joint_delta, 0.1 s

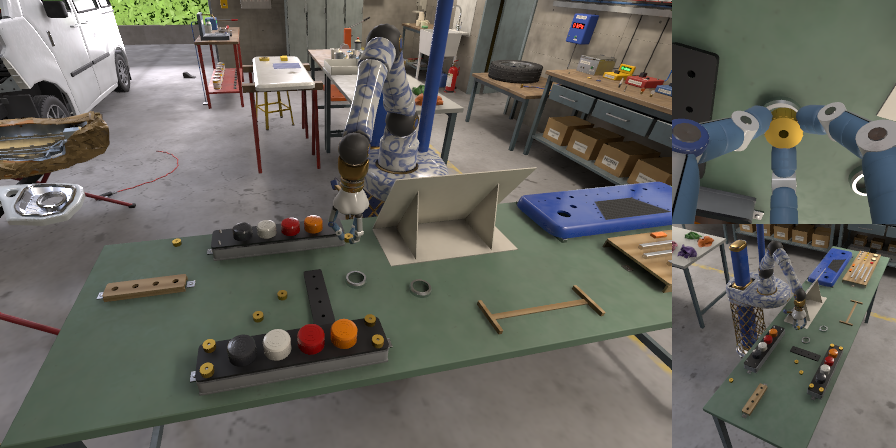R joints 44 33 12 99 -9 48 -105, 453 -277 119, 0 -2 -100, 22 97 -2, 19, tips 0 -17 147, 16 9 147, -15 8 146. Torso joints 585. Base. Camera 1220 -479 700, -81 17 -57, 20 98 1

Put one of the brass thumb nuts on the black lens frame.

R562449525593495465386485t500510496i490492495m510493495 B500500500
